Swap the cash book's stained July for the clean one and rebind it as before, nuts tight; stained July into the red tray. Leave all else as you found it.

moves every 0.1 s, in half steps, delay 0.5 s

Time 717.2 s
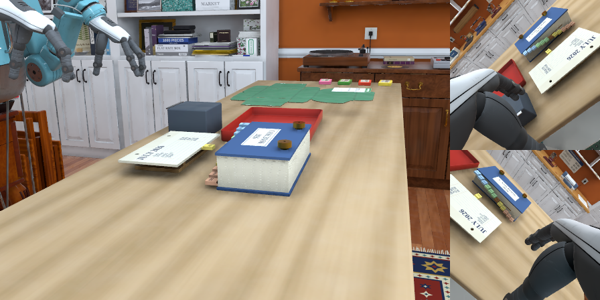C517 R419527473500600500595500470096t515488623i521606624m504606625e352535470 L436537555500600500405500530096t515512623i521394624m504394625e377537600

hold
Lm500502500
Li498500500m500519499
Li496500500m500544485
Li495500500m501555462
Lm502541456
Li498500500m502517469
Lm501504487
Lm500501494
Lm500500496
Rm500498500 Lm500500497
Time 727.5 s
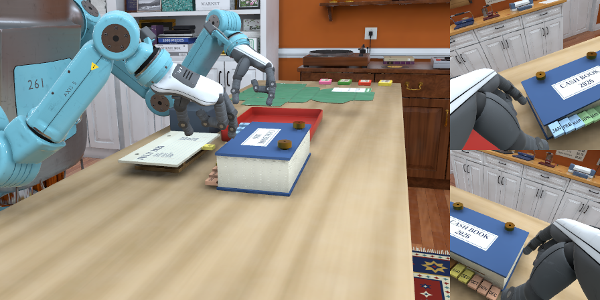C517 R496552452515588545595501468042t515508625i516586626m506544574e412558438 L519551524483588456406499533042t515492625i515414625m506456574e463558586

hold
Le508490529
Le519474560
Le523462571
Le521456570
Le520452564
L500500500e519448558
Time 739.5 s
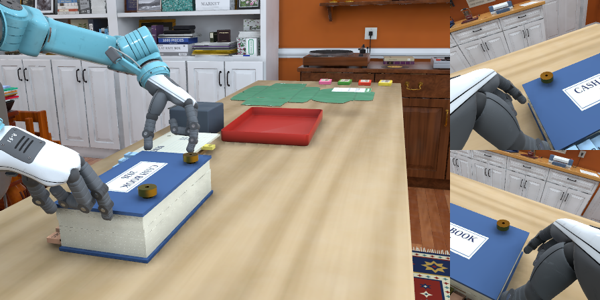C517 R453560394516587546595500468045t515506625i515588625m506544574e369569371 L477559463485589457405499532044t515494625i515413625m506456574e442528563

Ri500499500m500500499 Lt500499500m500500499
Ri500499500m500500501
Rm500499500
R502500500i500499500e489484469
Ri500499500m500500498e479464439
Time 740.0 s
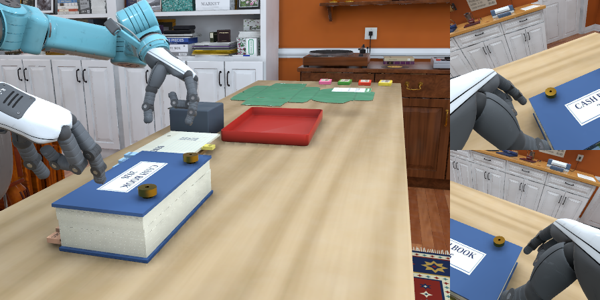C517 R453549393516588546595500468044t515506625i515587625m506543574e377563367 L477548464485589457405499532043t515493625i515415625m506456575e444523563

Ri500499500m500501500e472452425
Ri500499500e473446429
Rt500501500i500501500m500500501e474440433
Ri500501500e477436441
Re480434446
Re483434454
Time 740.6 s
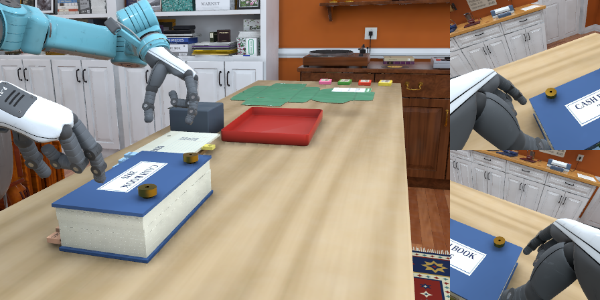C517 R453549393516588546595500468043t515507624i515586625m506543573e375560361 L477548464485589457405499532042t515493625i515415625m506456574e444523563

Re484434460
Re487436466 L500500500
R498500498e488438472
Re493452481
Le500492502
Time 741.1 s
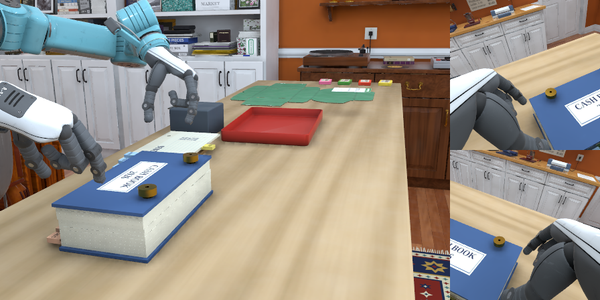C517 R453549393516588545595500468042t515507624i515586625m506544574e368544344 L477548464485589457405499532042t515493625i515415625m506456574e444523563

hold
hold
hold
hold
Lt500501500i500498501m500500502
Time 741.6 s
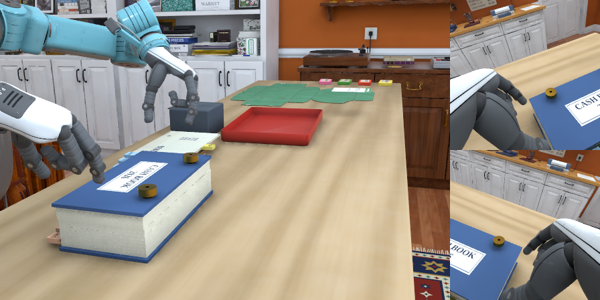C517 R453549393516588546595500468042t515508624i515586625m506544574e365528336 L477548464485589457405499532042t515493625i515415625m506456574e444523563

Lt500506500i502492501m499501514
Lt500509501i505489501m499485537
Lt500516499i506485499m500453547
Lt500511499i506490499m501440534
Lt500508499m501453513
Lt500505499i502497499
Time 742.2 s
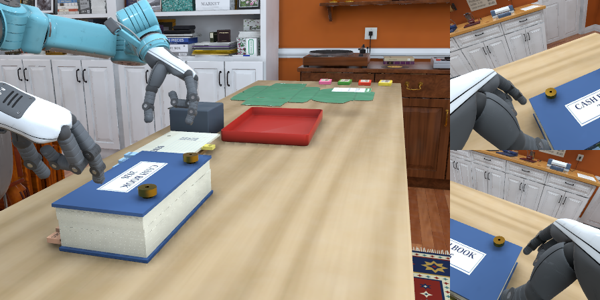C517 R453549393516588546595500468042t515508624i515586625m506544574e365527335 L477548464485589457405499532043t515493625i515413626m506457575e444522563

Lm500492499
hold
hold
Rt500499500i500502500m500500502
Rt500494501i502507501m499499514
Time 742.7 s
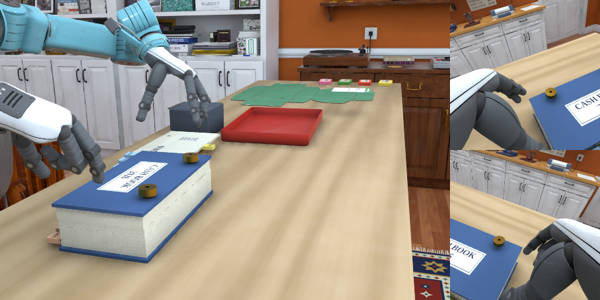C517 R453549393516588546595500468042t515508624i515586625m506544574e365527335 L477548464485589457405499532096t515509624i523396625m506398626e444522563

Rt501491500i505514500m499515536
Rt500484499i506515499m500548546
Rt501489499i506509499m501560534
Rm501547513
Rt500495499i502503499m501522501
Rm500508499
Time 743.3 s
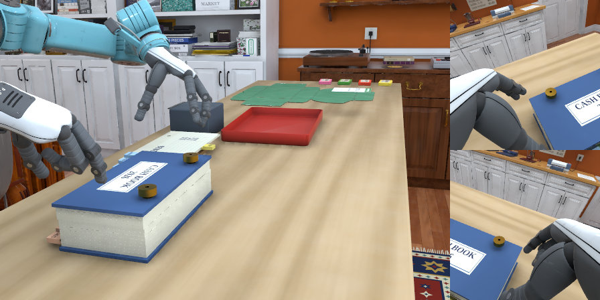C517 R453549393516588546595500468048t515504625i516591626m505542584e365527335 L477548464485589457405499532096t515512623i523396625m506394625e444522563

hold
Rt500502501i500498501m500498500 Lt500495501i500501500m500501500
R502500502498504502500t500507501i500490501m500492500 L502500498502506500500t500489501i500506500m500507500
R507498503496510503500t500513501i500485501m500487500 L503498493504516499500t500484501i501511500m500512500
R511496508492520503500t500513501m500487500 L508496487506530497500t500487500m500512500
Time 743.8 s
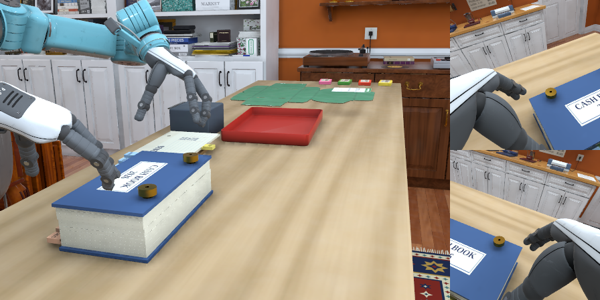C517 R453549393516588546595500468096t515489623i523604625m506605625e365527335 L477548464485589457405499532096t515512623i523396625m506394625e444522563

R516496514489530506500i500490499m500487500 L511496480509546495500t500488500i500510499m500512500
R519494515487536506500t500504499i500489500m500488500 L511496478511556492500t500488500i500512500m500512500
R521492517487538508500t500503498i500489500m500488500 L511494476509560491500t500493500i500512500m500512500
R523492517487538508500t500507499i500494500m500495500 L510494474509562491500t500495500i500506500m500506500
R523494517487540510500t500510499i500497500m500496500e580486549 L510494474508562489500i500504500m501505500
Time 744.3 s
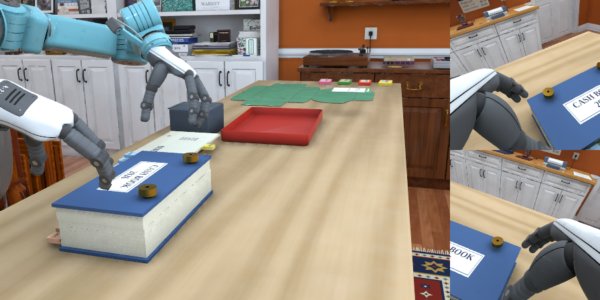C517 R454549393516588544594500465088t515493624i523595626m506598625e367527336 L477548464483590459407499537084t515501624i523404626m506400625e445522562

R523494517488540512500t499500500m500499500e579478551 L510496474508562487500t499500500i500501500m501500500
R523492517488538512500t500499500i500498500m500498500e573464552 L509496476506562485500t500501500m500501500
R522494515490538514500t500503500i501500500e566452551 L509496476504562485500t500499500i500501500m500501500
R524494514490540514500t500503500m501500500e560442552 L509494476502562486500t500499500
R524494514492540513500i501500500e554430552 L509496476502562486500t501500500i500501500
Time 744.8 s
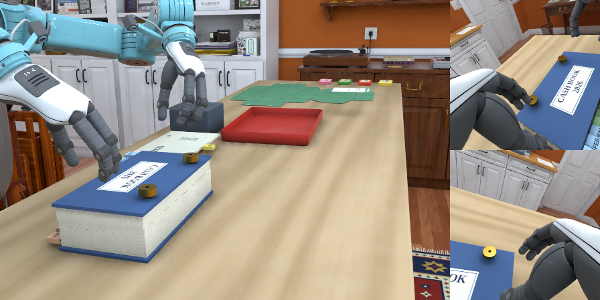C517 R459547397522594526575500434057t516508624i523579625m506580625e385528345 L480546458472594481441499581052t515486624i524420625m506418625e451521552

R524492514494538515500t500503500e547420554 L509496476500562484500t500499500m500501500
R524492514494538515500t500502500i499499500m500499500e542424560 L507496477498562484500m500502500
R524492514494538515500i499499500e537434567 L507494479496564486500
R524496513496538515500i499500500m499500500e531448568 L507494479494564487500m500501500
R522498511498536514500t500502500e527460569 L507496479494562487500
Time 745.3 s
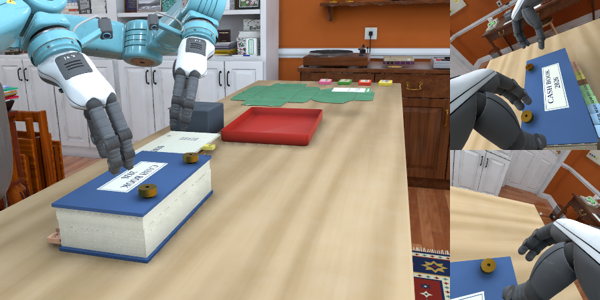C517 R466546400517598509546500411052t515512624i524578625m506579625e404517358 L483545452479598499494500600050t515486624i524422625m507420625e457519536

R518506509500528510500i500501500e519478556 L507502481494556489500
R511514506501518506500e514494538 L507508483493550491500
R507522503501510504500e508500523 L504520487495536493500
R502530502e504498512 L503530493497520494500
R502526502e501498504 L502532498
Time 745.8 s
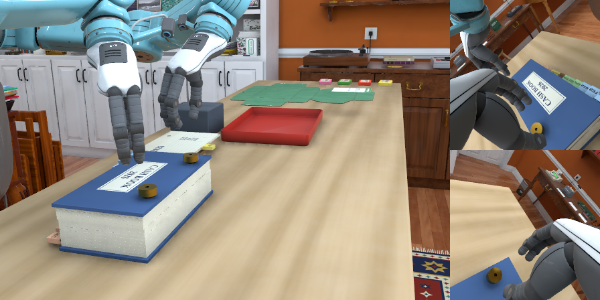C517 R471545404504600500512500401049t515514624i523578625m506578625e414499375 L485544446493600504551501586048t515485624i524422625m507422625e460515517

R500518500e498496498 L500526500500502498500
R500510500e498498498 L500514500
Re498498498 L500506500500500500500
hold
hold
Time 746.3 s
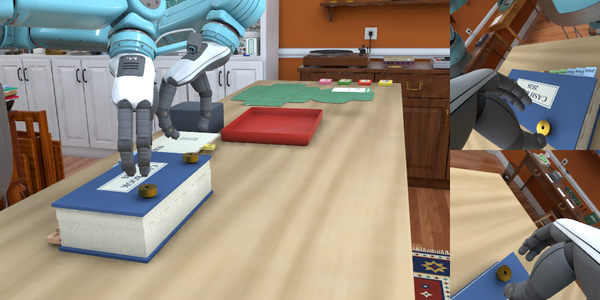C517 R473550405499600500499500400048t515515624i523578625m506579625e418496385 L487549443500600500576500565048t515485624i524422625m507422625e458512503

R500504500 L502504500
R500510498e500496502 L502510500
R502518498e501496504 L502516500
R504520499e501502504 L502520500
R502522500e503508504 L502522498
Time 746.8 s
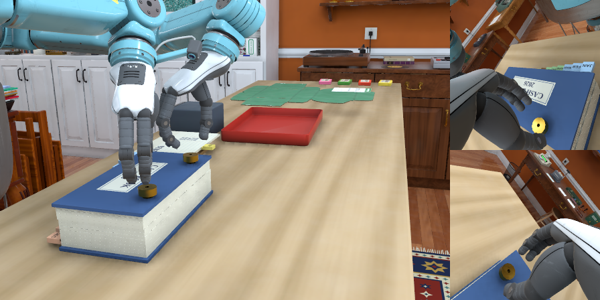C517 R474552405499600500499500400048t515515624i523578625m506579625e418496385 L486551443500600500577500564048t515485624i524422625m507422625e458514504

R500522500e502510502 L502522498
R500516500e500506500 L500518500
R500512500 L500512500
R500508500 L500508500
R500506500
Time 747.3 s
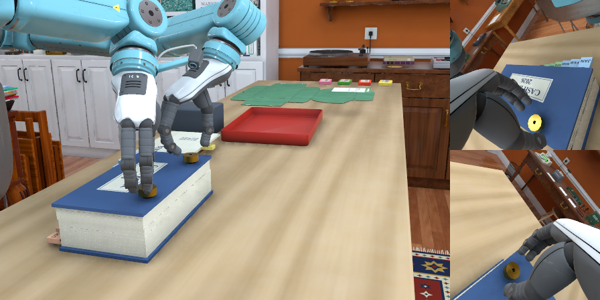C517 R474555405499600500499500400048t515515624i523578625m506579625e418496386 L487555443500600500577500564048t515485624i524422625m507422625e458515503

L500502500
hold
hold
Rt500505500i500495500m501495500 Lt500495500i500505500m500506500
Rt500511500i500489500m501489500 L500498500t500489500i500511500m500511500
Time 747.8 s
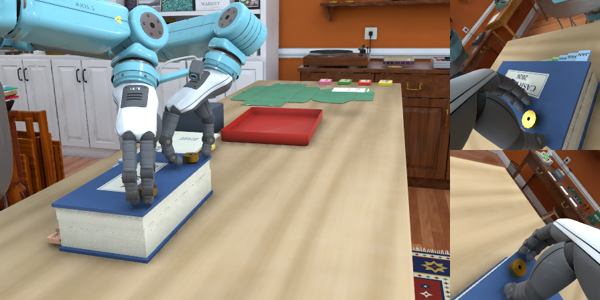C517 R474559405499600500499500400048t515515624i523578625m506579625e418497386 L487559442500600500577500564048t515485624i524422625m507422625e458517503

Rt500511500i500488500m500488500 Lt500488500i500512500m500512500
Rt500511500i500488500m500488500 Lt500489500i500512500m500512500
Rt500510500i500495500m500495500 Lt500490500i500505500m500506500
R500500498t500503500i500495500m500495500 Lt500497500i500505500m500501500
Ri500498500m500499500 Li500501500m500503499
Rt500504498i500496499m500498499 Lt500496498i499503499m500505498
R500500500t501510497i499495498m500497498 Lt501491497i499504498m499508497
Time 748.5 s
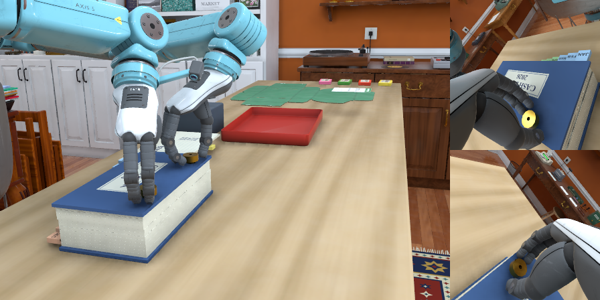C517 R474559405499600500499500400035t515522624i524571625m507571625e418497386 L487559442500600500577500564034t515478624i524429625m507430626e458517503

Rt501512496i499494498m500496498 Lt501493498m499506498
Rt501512497i499494498m500496499 Li500503499
Ri499493498
hold
Rt500509498i499494499 Lt500494498
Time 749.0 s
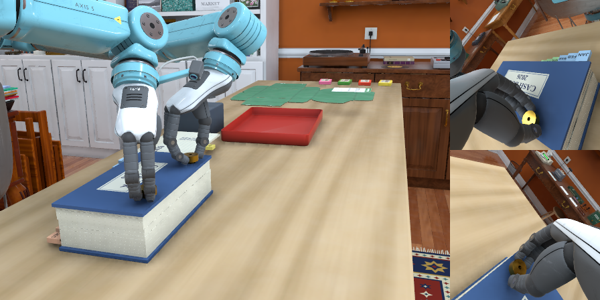C517 R474559405499600500499500400019t516529624i524563625m507561624e418497386 L487559442500600500577500564018t515470624i524438625m507436626e458517503

Rt500507498i499495499m499499500
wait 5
Rt500504499i500498499
Rt500499500i500499500m501500500
R500498500i500501500m500501500
Rt500499500i500502500m500502500
Rt500498500i500503500m499503500
Rt500497500i500503500m500503500
Rt500496500i500505500m500507500
Rt500498500i500503500
hold
hold
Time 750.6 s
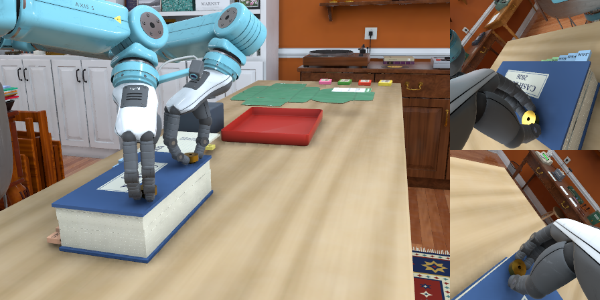C517 R474559405499600500499500400021t515527624i524565626m506562625e418497386 L487559442500600500577500564018t515470624i524438625m506436626e458517503

hold
hold
hold
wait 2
R504500501
R507500503t500505500i500494499m501496500
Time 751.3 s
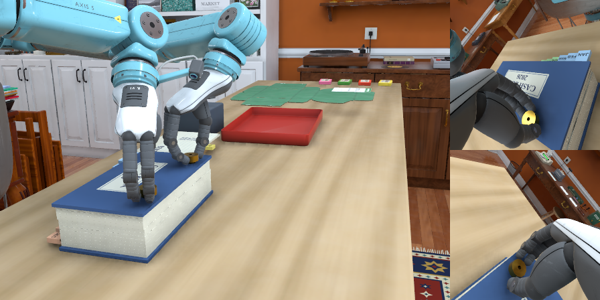C517 R474559405499600500499500400031t515524624i524570626m506569625e418497386 L487559442500600500577500564018t515470624i524438625m506436626e458517503

Rm501491500
Rt500505500i500494500m500496501
Rt500504500i500496500 Lt500492498i499503499m500507497
Rt500499500i500501500m500499500 Lt500494499m500506498
Rt500504499i500499499m500496498
Rt501507498i499497499m500495498 Lt500493498
Rt500505499m500496499 Lt500491497m500506497
Rt500506499m500496499 Lt500490497i499504499m500507497
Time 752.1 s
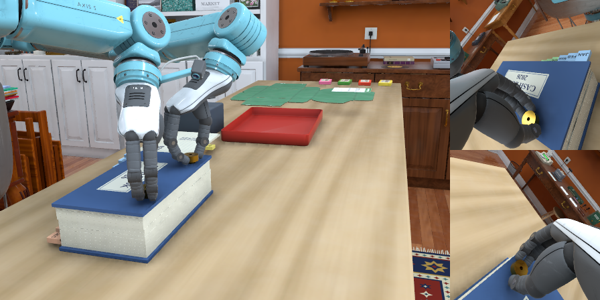C517 R475559405499600500499500400021t515528624i524565625m507564625e418498387 L487559442500600500577500564018t515470624i524439625m506436626e458517503

R500500500 Lt500494499i500502500m500505498
Rt501506498
hold
Rt501507498i500497499
hold
Rt500508498i500496499m500494498
Ri499496499
hold
Rt501515496i499493498m499492497
Rt502524492i498488497m499488495
Rt503525491i498488496m499487494
Rt503526490i498487496m499486494
R500500500500496500500
R500500500500488500500t503527489i498487495
R500500500500478500500m500486494
R500500500500470500500t502523492i498489496m500488495
R500500500500466500500
R500500500500464500500t501524491i497488496m500488495
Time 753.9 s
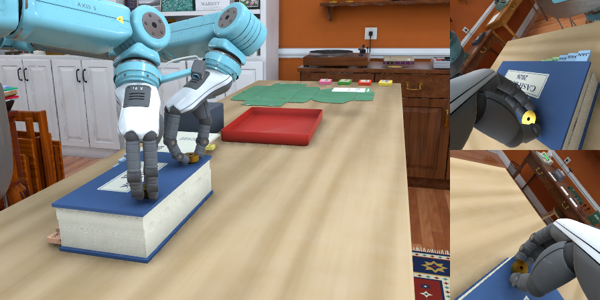C517 R475559405499600500499500400016t515531624i524562625m506562625e418498387 L487559442500600500577500564018t515470624i524438625m507436626e458517503

R500500500502462500500t499527489i497487495m501487494
R502500500502462500500i497486495e485486468
R502500500500462500500t496527489
R502500502500460500500t494527489
R500500502502460500500
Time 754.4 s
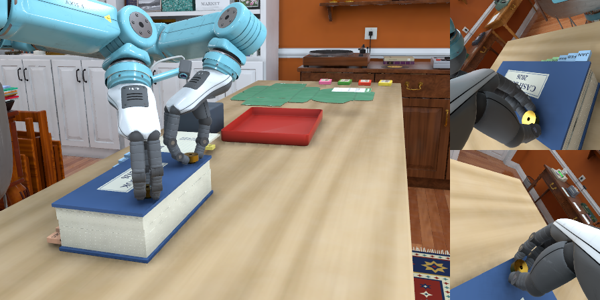C517 R475559405499600500521500402015t518532624i525562625m505561625e417496382 L487559442500600500577500564018t515470624i524438625m507436626e458517503

R500500502502462500500
R500500502500466500500t491526489
R498500502500474500500e487492480
R498500502500482500500t489526489
hold
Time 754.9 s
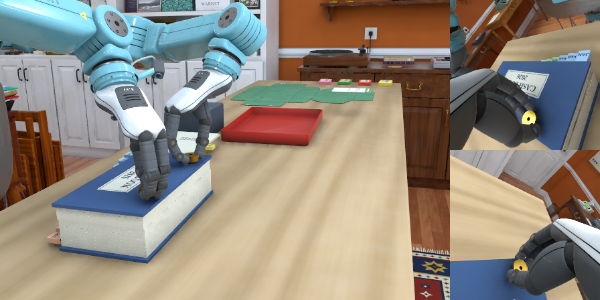C517 R475559405499600500553500415015t522532624i523562625m506561625e413493374 L487559442500600500577500564018t515470624i524438625m507436626e458517503

hold
Rt489526489i499487495
Lt500493498i499503499m500506498
Lt500496499i499502499m500503499
Rt498525490i498490497m498482493 Lt500501500i501500500m500501500
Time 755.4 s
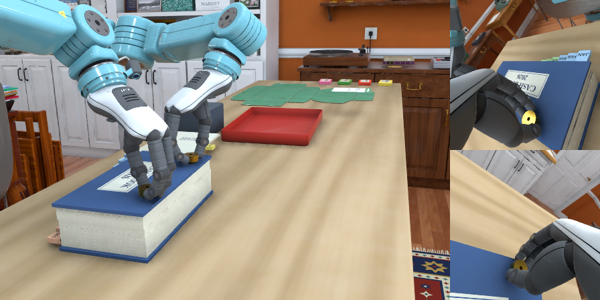C517 R475559405500600500573500432014t522532624i523562625m506561625e410492368 L487559442500600500577500564018t515470624i524438625m507436626e458517503

Li500499500m500499500
Rt501525490i498492497m498481492 Lt500502500i500498500m500499500
Lt500503500i500498500m500498499
Lt500503500i500497500m500498499
Rt502525490 Lt500504500i500494500m500495499
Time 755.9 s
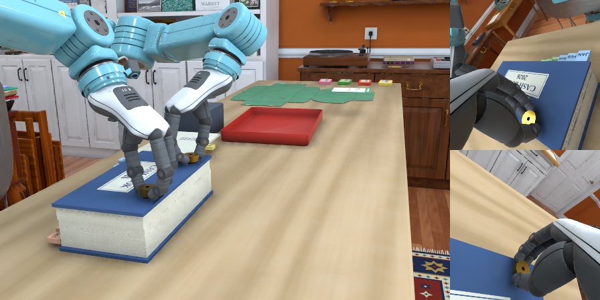C517 R475559406500600500574500433015t511533623i524560624m508565626e410492368 L487559442500600500577500564018t515470624i524438625m507436626e458517503

hold
Lm499498500
Rt503525490
hold
hold
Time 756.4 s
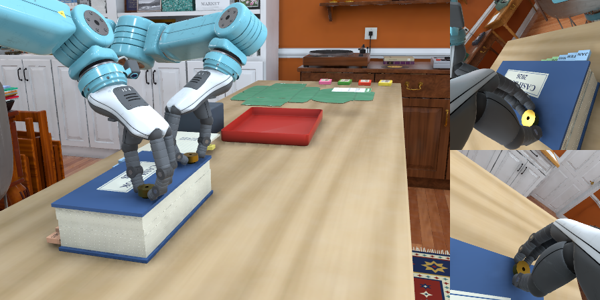C517 R475559406500600500575500433015t511532624i524559624m506565626e410492368 L487559443500600500576500564025t515474624i524435625m507433625e458517503

hold
Rt503526489i498491497
hold
L502500498
L504500497t500495500i500505500m500505500
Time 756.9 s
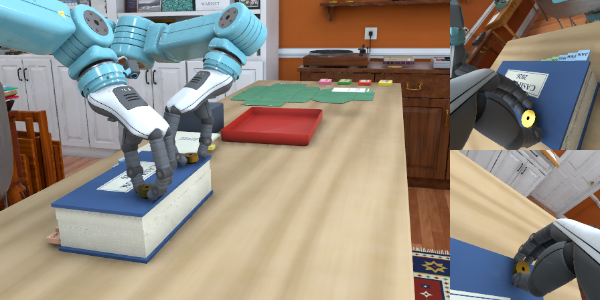C517 R475559406500600500575500433015t512532624i524560624m506565626e410492368 L487559443500600500576500564031t515476624i524430625m506430625e458517503

Lm500510500
Li500505500m500504500
Lt500496500i500505500m500499500
Li500505500
Rt503526490 Lt500497500i499500500
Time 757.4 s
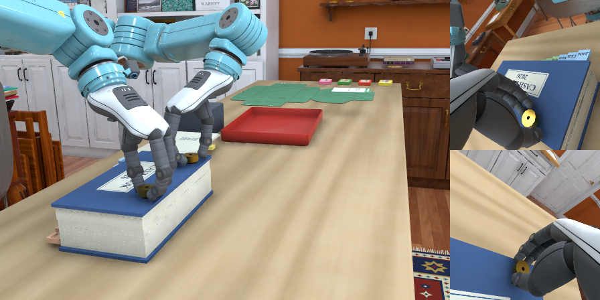C517 R475559406500600500575500433015t513532624i524560624m506565626e410492368 L488559442500600500576500564031t515476624i524430625m506430625e458517502

Lt500499500i499503499m500502500
Lt501495499i499505499m500504499
Lt501491497i499508498m500506498
Lt501490497i499508498
Lt500494498i499506498m500503499
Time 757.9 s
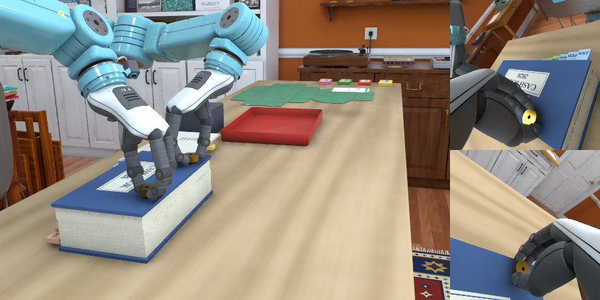C517 R475559406500600500575500433015t513532624i524560624m506565626e410492368 L488559442500600500577500564021t515470624i525436626m506433625e458516502

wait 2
Lt501493498
Lt501492498i499507498m500504498
Lt501491497m500505498
hold
Li498507498
Lt500493498m500504499
L500498500t500496499i499503499m500502499
Lt500499500i501500500m500501500
Rt503526489m499481491 Lt500501500i501499500m500499500
L500498500t500502500i500499500m500498500
L500498500t500502500i500498500m500498500
Lt500503500i500497500m500497500
Li500497500
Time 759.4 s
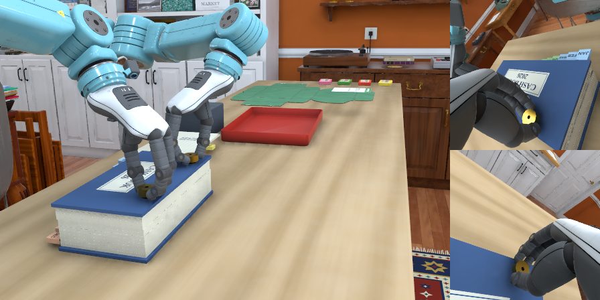C517 R475559405500600500575500433015t514532624i524560625m506564626e410492368 L488559442500600500577500564019t515469624i524436626m506435625e458517502

Lt500502500i500496500
Lt500502501i499498500
Lt500503501
hold
hold
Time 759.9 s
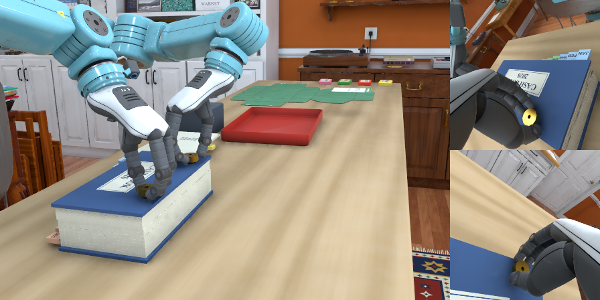C517 R475559405500600500575500433015t516532624i524561625m506564625e410492368 L488559442500600500576500564025t515472624i525433626m506431625e458516502

Rt500526490
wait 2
L500500498
Lt500494500i500507500m500505500
L500500498
Lt500494500i500507500m500505500
Lt500495500i500502499m500505500
Lt500499499i499504499m500501500
Lt501494498i499506498m500502499
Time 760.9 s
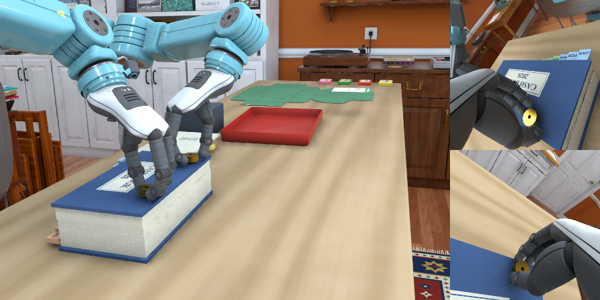C517 R475559405500600500574500433015t516532624i524560625m506563625e410492368 L488559442500600500577500564030t515475625i524430626m506430625e457516502

Lt501491497i499507498m500503498
hold
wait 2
Rt499526489 Lm500503499
hold
L500498500
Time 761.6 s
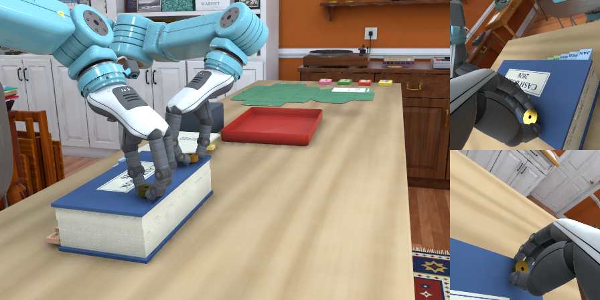C517 R475559405500600500574500433015t516532624i524560625m506563625e410492368 L488559442500600500576500564018t515469624i525436626m506436625e457516501

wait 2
Lt501487497i498509498m500506498
Lt502481493i497513496m500509496
Lt502480493
Li498514496m499509496
L500498500500496500500
L500498500500488500500
L500498500500480500500
L500500500500470500500
L500500500500464500500
L500498500500462500500t504478492i496514495m500508497
L500498500498462500500t505475490i496516494m500510496
L500498498498462498500t507473489i496517494m500512496
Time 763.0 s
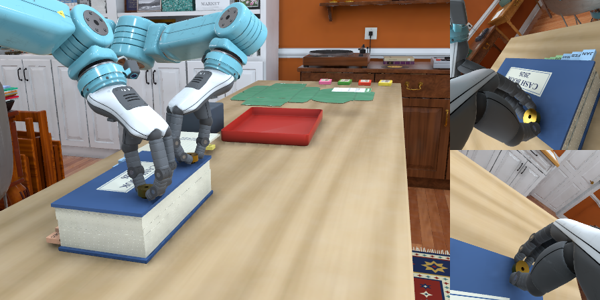C517 R475559405500600500574500433015t515532624i524560625m506563625e410492368 L488559442500600500572500569016t515468624i525437626m505438624e458517503

L502498498500462498500t509473489m500512495e500506540
L502498498500462500500t511473489
L502498500500462500500t513473489i495515494
L500498500500462500500
L498498500500466500500
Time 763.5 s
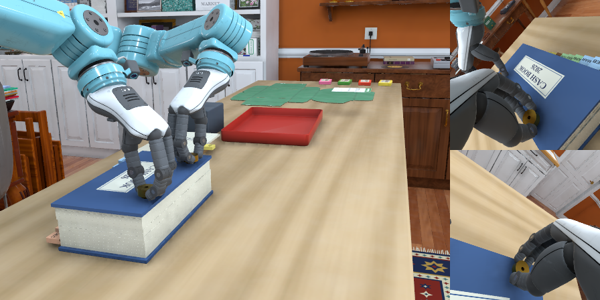C517 R475559405500600500574500433015t515532624i524560625m506564625e410492368 L487559442499600500547500588014t510467623i526438626m505438624e458522515

L498498500500472500500t514473489i496517493
L498498500500482500500
Rt498526489i498491497 Lt516474489i495518493m500509496
hold
hold
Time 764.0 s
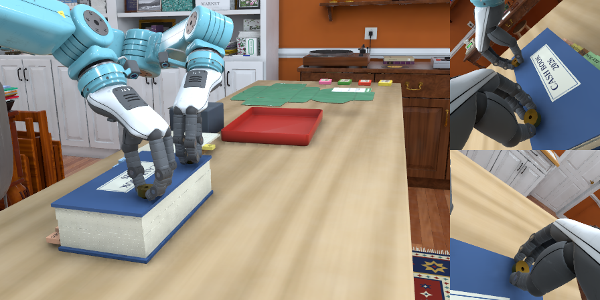C517 R475559405500600500574500433015t515532624i524560625m506563625e410492368 L488559442500600500514500599012t509466623i525438626m506440624e458524524

R497500496500490500500t498523491i499493498m500485493 L498496500500488500500t517477491i496517494m500506497
R497502496500476500500t498520493i499494498m500486494 L498496500500474500500t518480493i497515495m500505498
R497502496500464500500t497518494i499495499m500487495 L496496501502464500500t517482494m500504498
R497502496500458500500t497517494i499496499m499488495 L496498501502458500500t516483494m500503498e499490520
R499502496502460500500t497516494i500497499 L498498500500458500500t514484495i496515495m500502499
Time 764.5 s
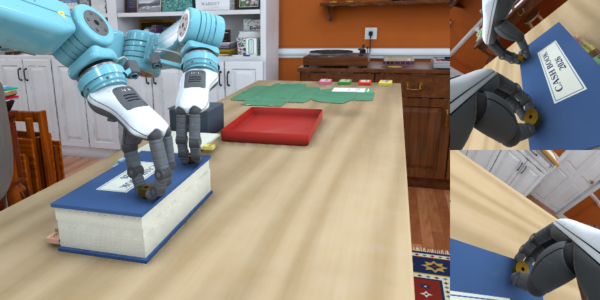C517 R475559405500600500574500433015t515532624i523560625m506563625e410492368 L488559442500600500504500600012t508465623i525437626m506441624e458524527

R499502496502468502500t498516495 L500498498500464498500t513484495i496514495
R499500496500482500500t498515495i500498499m500488495 L497498496500480500500t509484495m500499501
R499500496500494500500 Lm500497501
Lt506484495
Rm499489496
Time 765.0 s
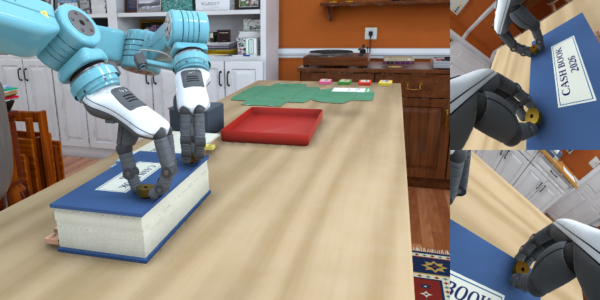C517 R475559405500600500590500456016t514531624i523560625m506563625e406492362 L488559443500600500476500597013t513467624i525436626m506442623e457524531

R499502496500500500500t499514496i499499500m499490496 Lt505485495i498513496m500502499
Rt499513496m500491496 Lt505486496i498512496
Rt498512496i499500500 Lt504487496i498511496
Rt498511497m500491497 Lt504488496m501500500
Rm499492497
Rt499510497i500499500 Lt504488497i499510497
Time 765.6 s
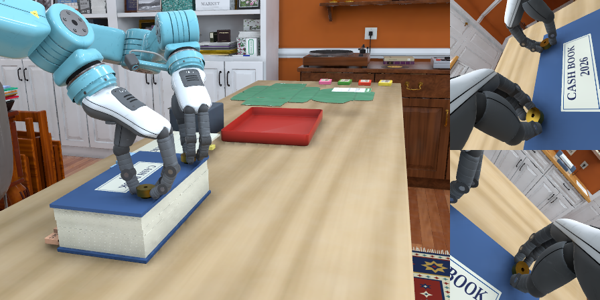C517 R474559405500600500594500467017t514530624i524560625m506563625e404493359 L488559443500600500464500593016t517469624i524436626m506440623e457523532

Rt499508498m499493498 Lt503491498i499508498
Rt500503499i500499500m500498499 Lt501497499i500503499
Rt500499500i500501500m501500500 Lt500501500i500499500
Ri500502500m501501500 Lt500501500i500499500m500499500
R500500498t499498500i500503500m500502500 Lt501501500i499498500m500497500
Rt499498500i500503500m500503500 Lt501502500i499497500m500497500
Rt500495500i500506500m500506500 Lt501505500i500494500m500493501
Rt500490500i500511500m500511500 Lt500511499i500490499m500488501
Rt501489500i500512500m499511500 Lt499512499i500489499m500486501
Lt498508500i500493500m500489501
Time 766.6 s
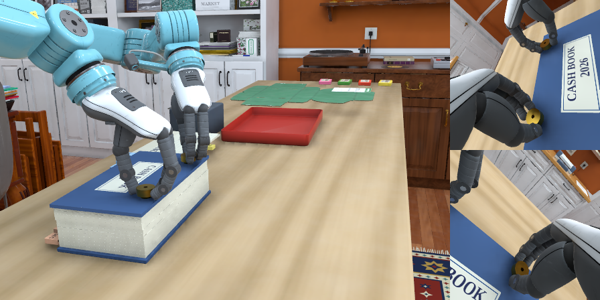C517 R474559405500600500594500467020t514528624i523562625m507564625e404493359 L488558442500600500464500593019t516472625i524435626m507441623e457523532

hold
hold
Ri501501500
hold
hold
